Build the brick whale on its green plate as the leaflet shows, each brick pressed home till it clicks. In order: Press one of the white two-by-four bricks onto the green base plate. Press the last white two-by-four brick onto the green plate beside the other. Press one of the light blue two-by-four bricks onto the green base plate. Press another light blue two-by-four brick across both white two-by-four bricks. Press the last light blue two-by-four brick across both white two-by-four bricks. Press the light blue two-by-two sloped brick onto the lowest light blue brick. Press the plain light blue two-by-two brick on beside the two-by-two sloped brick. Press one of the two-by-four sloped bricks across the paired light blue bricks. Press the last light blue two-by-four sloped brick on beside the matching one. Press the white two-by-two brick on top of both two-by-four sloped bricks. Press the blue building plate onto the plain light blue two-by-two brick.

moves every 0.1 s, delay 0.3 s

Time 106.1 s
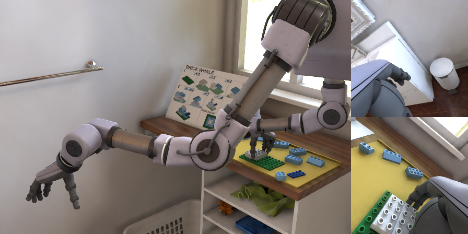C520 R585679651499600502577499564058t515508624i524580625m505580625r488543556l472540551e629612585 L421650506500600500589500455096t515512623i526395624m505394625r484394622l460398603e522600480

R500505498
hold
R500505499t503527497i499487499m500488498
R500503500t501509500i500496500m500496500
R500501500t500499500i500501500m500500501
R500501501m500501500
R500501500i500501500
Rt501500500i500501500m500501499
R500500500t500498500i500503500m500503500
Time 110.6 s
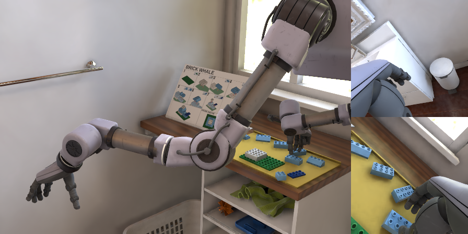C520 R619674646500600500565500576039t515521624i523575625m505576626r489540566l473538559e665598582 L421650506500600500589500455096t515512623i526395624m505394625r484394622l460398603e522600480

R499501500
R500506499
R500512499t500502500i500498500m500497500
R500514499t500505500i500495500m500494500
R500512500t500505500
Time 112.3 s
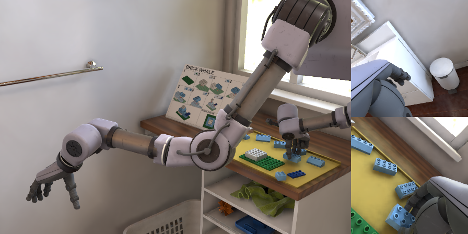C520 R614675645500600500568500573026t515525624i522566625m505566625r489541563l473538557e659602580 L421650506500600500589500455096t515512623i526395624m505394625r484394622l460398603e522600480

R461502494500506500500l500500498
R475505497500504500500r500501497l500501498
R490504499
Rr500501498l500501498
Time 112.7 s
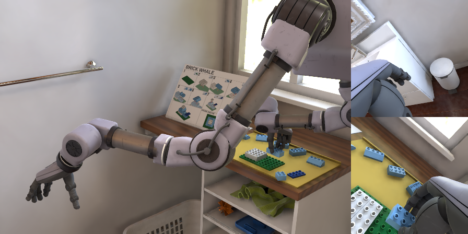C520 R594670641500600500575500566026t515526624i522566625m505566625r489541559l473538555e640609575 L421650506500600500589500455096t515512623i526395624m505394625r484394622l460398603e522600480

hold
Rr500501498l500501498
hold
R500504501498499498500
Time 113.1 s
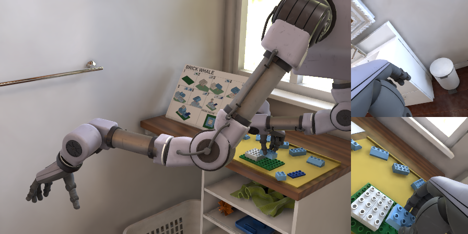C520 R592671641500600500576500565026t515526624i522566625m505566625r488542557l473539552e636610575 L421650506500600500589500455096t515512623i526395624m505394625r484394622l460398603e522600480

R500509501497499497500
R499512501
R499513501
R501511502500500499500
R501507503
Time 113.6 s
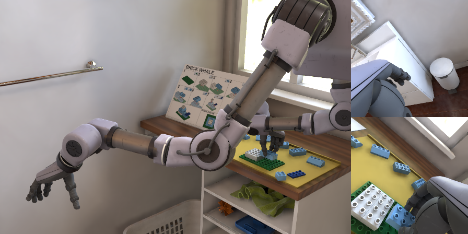C520 R592674641503600498576499565026t515526624i522566625m505566625r488543555l472539551e635610577 L421650506500600500589500455096t515512623i526395624m505394625r484394622l460398603e522600480

R501504503
R501503501
R501502500
R501503500
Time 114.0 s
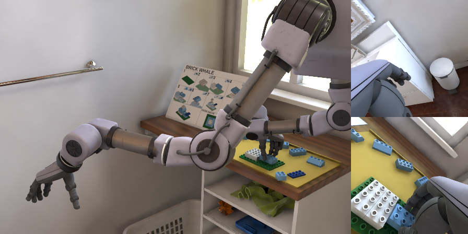C520 R592678642504600498576499565026t515526624i522566625m505566625r488543555l472539551e634611578 L421650506500600500589500455096t515512623i526395624m505394625r484394622l460398603e522600480

R501504500
R501505499
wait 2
R501503500t502517496i499493498m500491497
R500501500t500500501i500499500m500499500
R500501500t500499500i500501500m500501500
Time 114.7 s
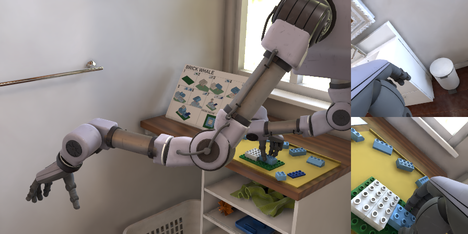C520 R592678642503600498576499565026t514525624i522566625m505566625r488543555l472539551e634611578 L421650506500600500589500455096t515512623i526395624m505394625r484394622l460398603e522600480

R500501500i500501500
Rt500500499i500501500m500501500
R500500500i500501500m500501500
Rt500496500i500505500m500505500r500500501
R500498500t501494500i501508500m500508500r500498505l500499504
R500492500t501496500i501506500r500499505l501498505
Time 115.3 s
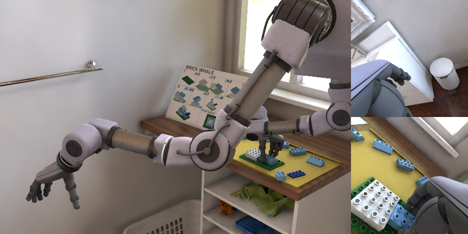C520 R592678642504600498576499565031t514522624i522568625m505568625r488543555l472539551e634611578 L421650506500600500589500455096t515512623i526395624m505394625r484394622l460398603e522600480

R500487500t501499500m500503500r500499505l501498505
R501488501r500499506l500499505
R503491502500500501500
R508495505501500501500
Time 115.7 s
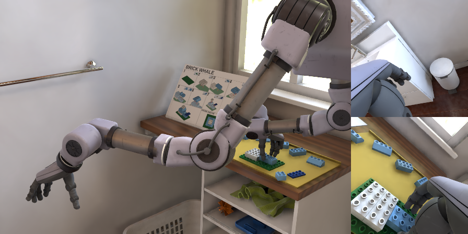C520 R592675642504600498576499565042t515518624i523575625m505575625r488541560l473537556e635611578 L421650506500600500589500455096t515512623i526395624m505394625r484394622l460398603e522600480

R512497508502501502500r500500502
R513500509r500500501
R511502508501501501500
R507506504
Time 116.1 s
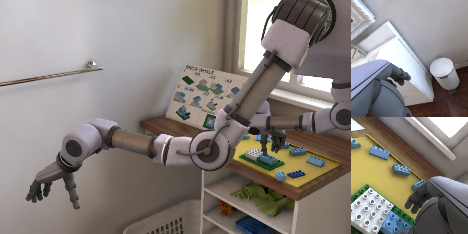C520 R595673644502600499576499565042t515518624i523575625m505575625r489540565l473537559e639610579 L421650506500600500589500455096t515512623i526395624m505394625r484394622l460398603e522600480

R503509500
R501511498
R501512497
R502515495
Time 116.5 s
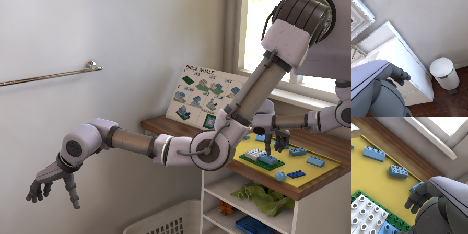C520 R598675646501600500577500564042t515518624i523575625m505575625r489540566l473537559e642609582 L421650506500600500589500455096t515512623i526395624m505394625r484394622l460398603e522600480

R503518493
R503517493500500499500t501500501
Rt501500502
hold
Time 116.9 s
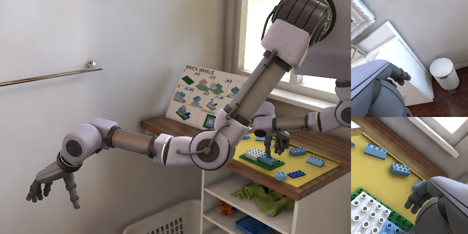C520 R598677646499600500576501564041t514519623i523575625m505575625r489540566l473537559e642609581 L421650506500600500589500455096t515512623i526395624m505394625r484394622l460398603e522600480

R504516495t501498503
R504515495
R503506498
R501497500t502496502i500502500m500502500
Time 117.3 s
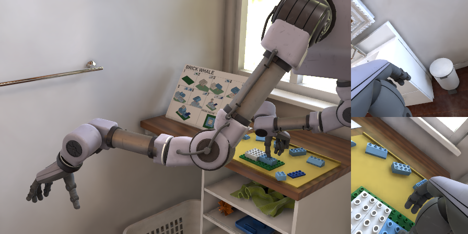C520 R598677646497600500576503565039t514520623i523575625m505575625r489540566l473537559e643609581 L421650507500600500589500455096t515512623i526395624m505394625r484394622l460398603e522600480

R500491502t501495501
R501485505501498498500i500501500
R505478512501494499500t499500499
R510476520500489499500
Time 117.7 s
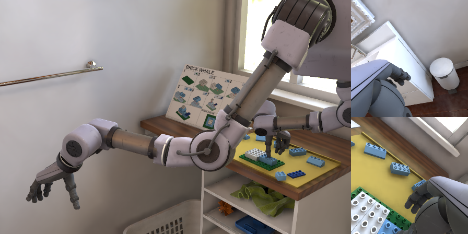C520 R598675646499600499577501564044t516517626i523576625m505576626r489540566l473537559e643609582 L421650506500600500589500455096t515512623i526395624m505394625r484394622l460398603e522600480

R516483532500484499500
R521491542500479500500
R525498549500475500500
R525504550500473500500
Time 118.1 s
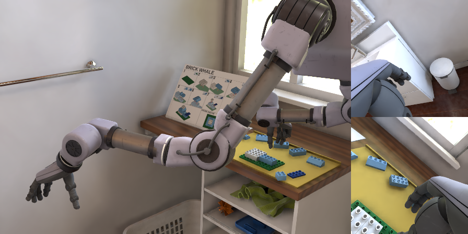C520 R601666655500600500566500575045t515517625i523576625m505577626r489540566l473537559e652606590 L421650506500600500589500455096t515512623i526395624m505394625r484394622l460398603e522600480

R522512544501476500500
R518518537501480501500
R512518524500487501500
R508513515500492500500
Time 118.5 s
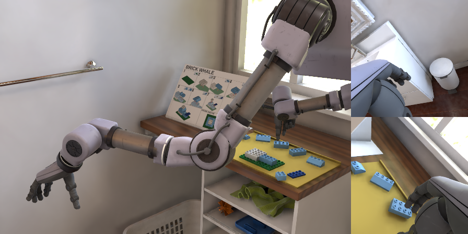C520 R611668676501600500534500594045t515517625i523576625m505577626r489540566l473537559e668593611 L421650506500600500589500455096t515512623i526395624m505394625r484394622l460398603e522600480

R504508507
hold
hold
hold
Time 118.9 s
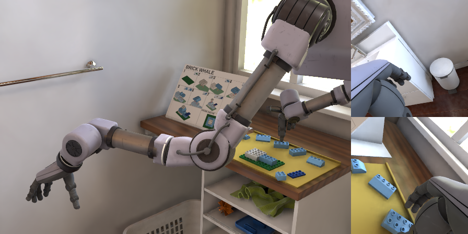C520 R614674684501600500521500598045t515517625i523576625m505577626r489540566l473537559e670589616 L421650506500600500589500455096t515512623i526395624m505394625r484394622l460398603e522600480

hold
R500506500
R499512499t500503500i500499500m500498500
R499514499500499500500t500506500i500495500m500495500
R500513499m500495500
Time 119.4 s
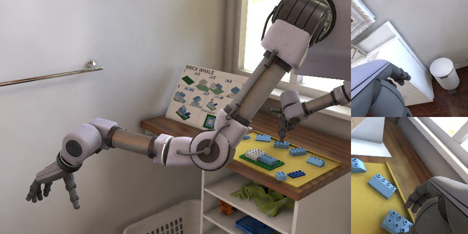C520 R614674684500600500521500598045t515517625i523576625m505577626r489540566l473537559e669590616 L421650506500600500589500455096t515512623i526395624m505394625r484394622l460398603e522600480

R501510500t500506500i500496500m500495500
R500506500t500505500i500496500m500495500
Rt500505500i500496500m500495500
R500501500t500505500i500496500m500494500
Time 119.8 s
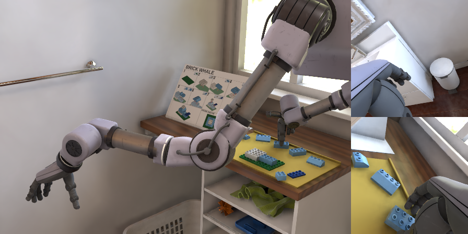C520 R614680683501600500520500598035t515522625i523572625m505572625r489540566l473537559e666594613 L421650506500600500589500455096t515512623i526395624m505394625r484394622l460398603e522600480

Rt500506499i500498500m500497499
R499499499500501500500t501519494i499493498m500492496r500500498l500501498
R495493495500503500500t503530489i499487496m500487494r500500497l500500497
R489485491500507500500t503533487i499485495m500484493
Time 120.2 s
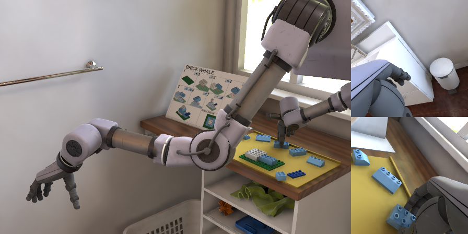C520 R614680683500600500520500598029t515525625i522569625m505568626r489540566l473537559e666594613 L421650506500600500589500455096t515512623i526395624m505394625r484394622l460398603e522600480

R478478482500514500500i499483495m500483493r500500497l500500498
R467475474500520500500r500500497l500500498
R456482466500525500500t504531487l500500498
R452492462500528500500r500500497l500500498
